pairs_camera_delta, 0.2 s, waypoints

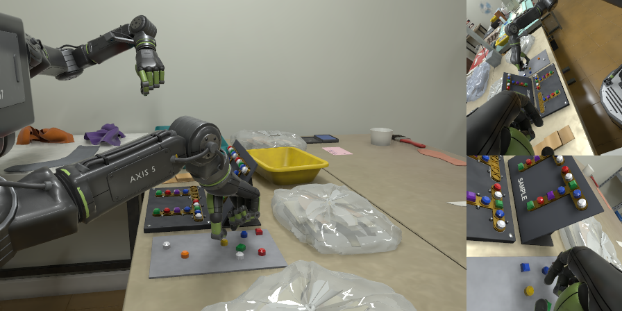R -6 147 721, 6 98 19, 51 -19 84, 11, tips 18 28 107, 17 66 108, 6 43 74, -10 40 66, -22 39 59. L -257 -173 1150, 0 97 24, -32 -23 92, 17, tips 17 -25 106, 17 -70 108, 6 -44 74, -10 -40 66, -21 -39 59. Base. Camera 1098, 0 -97 -23

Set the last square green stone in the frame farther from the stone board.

R: position x=+23 y=+7 z=-13 rotation rx=-0.2 ry=+8.6 rz=+1.1 grip=+1 thumb thumb_x=+0 thumb_y=+0 thumb_z=+0 index index_x=+0 index_y=+0 index_z=+0 middle middle_x=+0 middle_y=+0 middle_z=-1 ring ring_x=+0 ring_y=+0 ring_z=-1 little little_x=+0 little_y=+0 little_z=+0 | L: position x=+0 y=+0 z=+1 grip=+1 index index_x=+0 index_y=+0 index_z=+0 middle middle_x=+0 middle_y=+0 middle_z=+0 ring ring_x=+0 ring_y=+0 ring_z=+0 little little_x=+0 little_y=-1 little_z=-1 | base forward=+0 left=+0 turn_left=+0.0
